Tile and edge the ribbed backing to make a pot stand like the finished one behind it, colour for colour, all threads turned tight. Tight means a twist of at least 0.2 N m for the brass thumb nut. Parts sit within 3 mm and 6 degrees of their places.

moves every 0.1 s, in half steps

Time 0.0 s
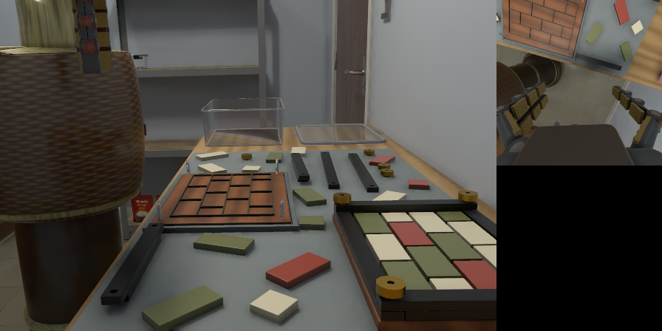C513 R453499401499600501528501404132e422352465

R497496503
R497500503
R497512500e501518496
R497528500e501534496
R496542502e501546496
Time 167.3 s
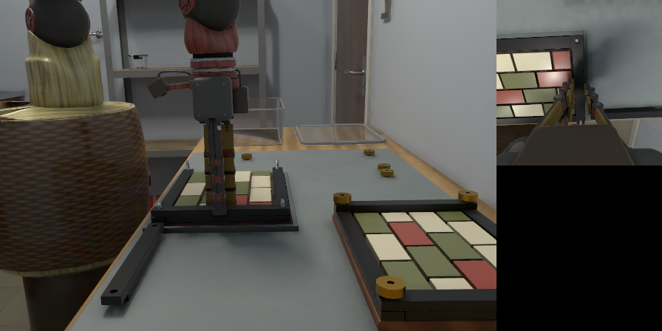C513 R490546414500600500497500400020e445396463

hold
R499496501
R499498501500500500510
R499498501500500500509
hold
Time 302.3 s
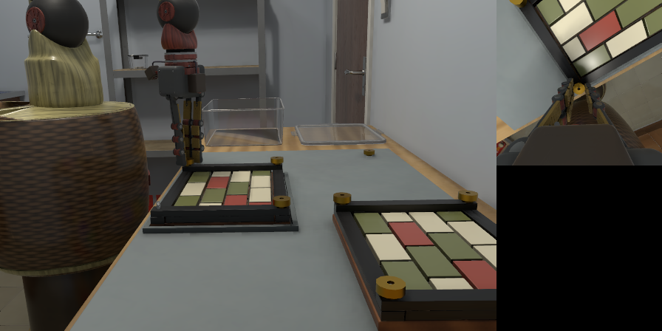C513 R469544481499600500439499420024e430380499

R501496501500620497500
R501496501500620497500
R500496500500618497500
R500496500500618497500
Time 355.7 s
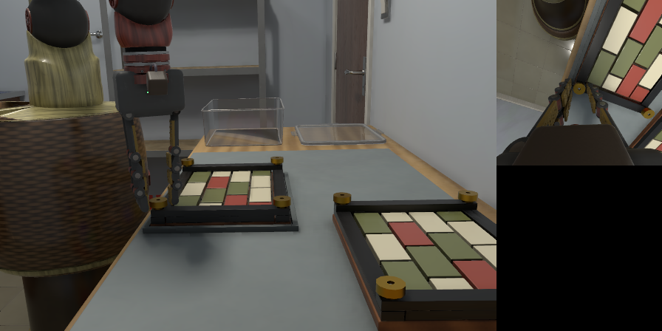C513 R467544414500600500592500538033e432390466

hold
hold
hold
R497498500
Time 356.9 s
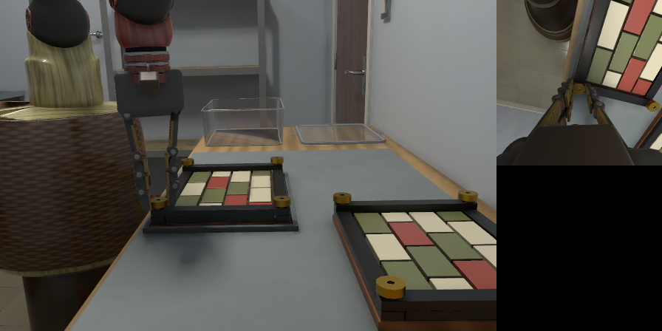C513 R467544415500600500598500518024e431390466

R496496502500614500500
R496496502500618500500
R496496502500620500500
R496496502501620499500
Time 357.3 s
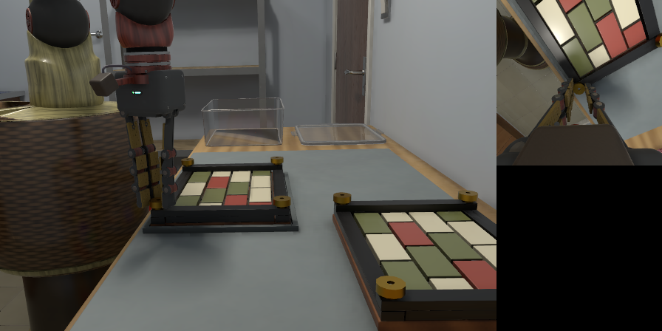C513 R467544414500600500580500440024e432390466

R496496502501620499500
R494496503500620500500
R494496503500620500500
R494496503500620500500
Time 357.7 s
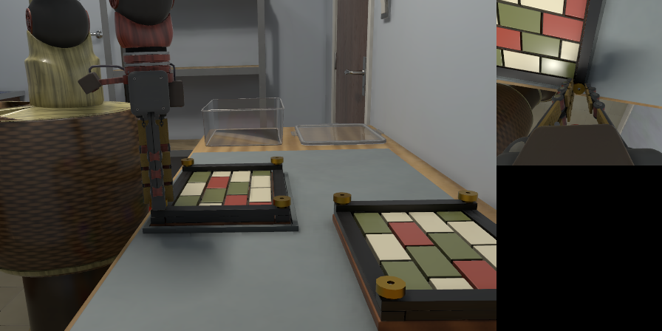C513 R467544414500600500509500400024e431390466

R494496503500620500500
R496496504500620500500
R496496504501620499500
R496496504501620499500
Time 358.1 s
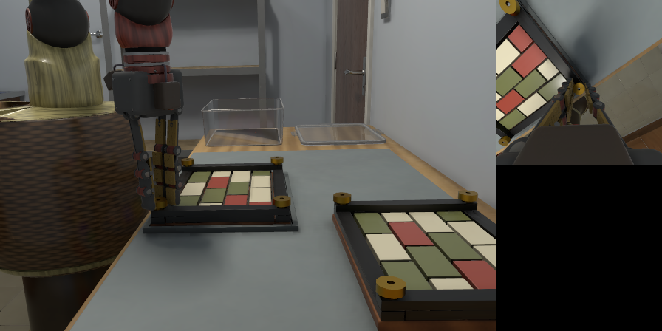C513 R467544414500600500432500427024e431390466

R496496504501620499500
R497496503501620499500
R497496503501620499500
R497496503501620499500
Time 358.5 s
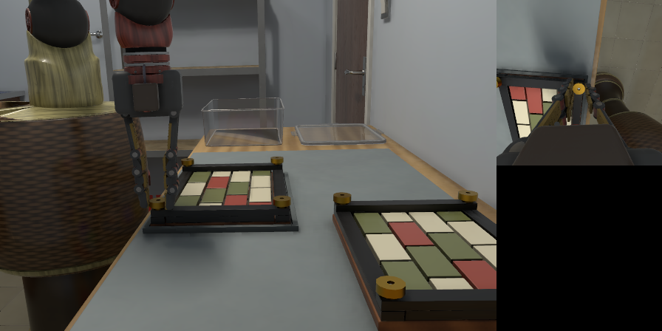C513 R467544414499600500400499502024e432390466

R497496503501618499500
R497496503500618497500
R497496503500618497500
R499496501500618497500
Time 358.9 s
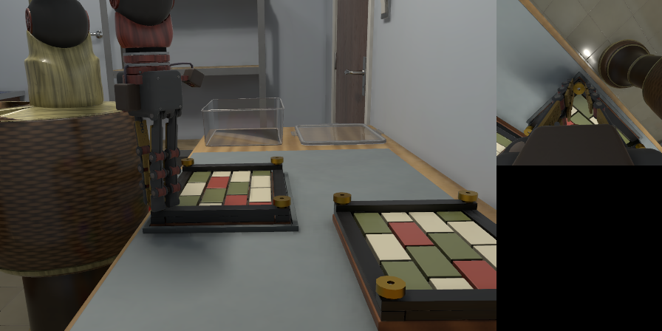C513 R467544414499600500427500568024e432390466

R499496501500618497500
R499496501500618497500
R499496501500618497500
R499496501499620499500
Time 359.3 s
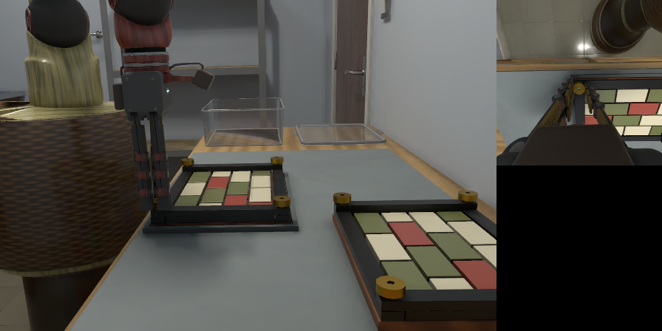C513 R467544415500600500511500599024e431390466

R497496500500620500500
R496496502501612499510
R494496503501574499508
R496496504500532500500
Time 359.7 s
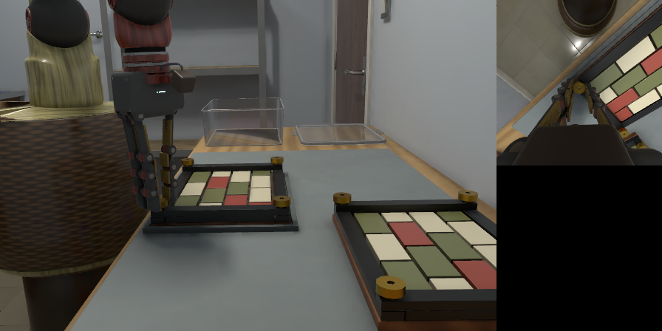C513 R467544414501600500566500575024e431390466

R496496504
hold
hold
hold
hold
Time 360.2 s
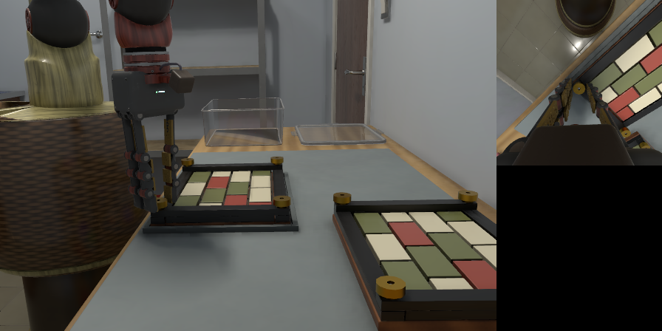C513 R467544414500600500568500573032e431390466

R496476502500500500540
R496456502500498500540
R499434501500484500540
R497428506500470500540
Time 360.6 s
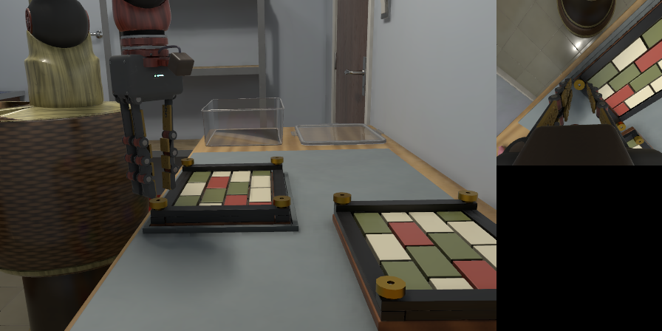C513 R467537415500600500565500576032e429386469

R500424511500462500540
R502428518500460500540
R507434531500460500537
R510438542501462501500
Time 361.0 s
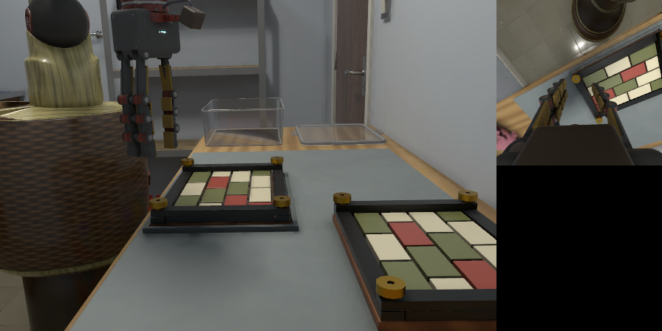C513 R468522418500600499542500591060e424379479

R511440549501462501500
R510442548500462500500
R507450542500466500500
R505460532501474499500
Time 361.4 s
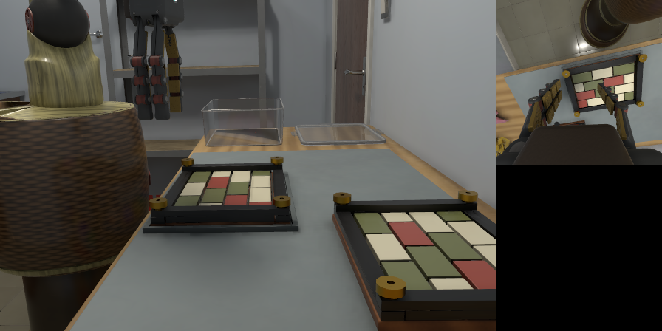C513 R470512426500600499520501598079e419374489

R502478518503486500500
R500490506
hold
hold
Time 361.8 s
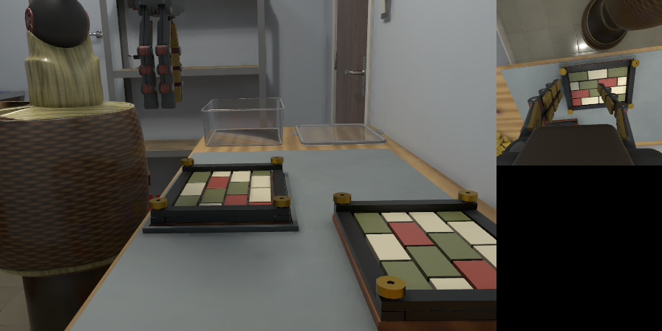C513 R471509429500600500511500599079e418373491

R497498503500500500500
hold
hold
hold
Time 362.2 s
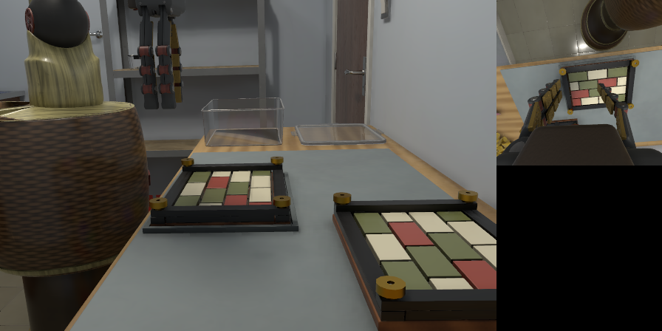C513 R471509430500600500511500599079e418373491

R497496500
hold
hold
hold
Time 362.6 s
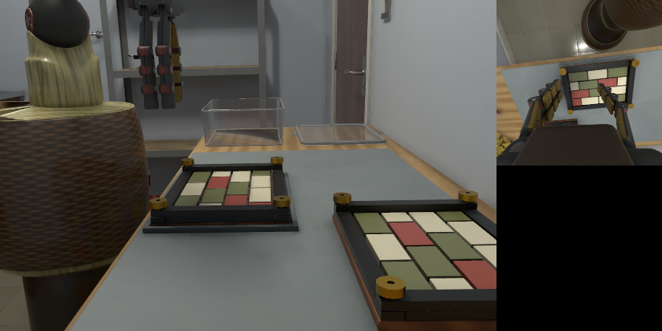C513 R471509429500600500511500599079e418373491

hold
hold
hold
hold
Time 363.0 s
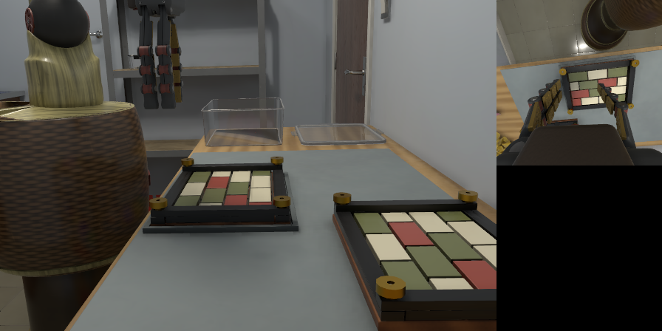C513 R471509429500600500511500599079e418373491

done
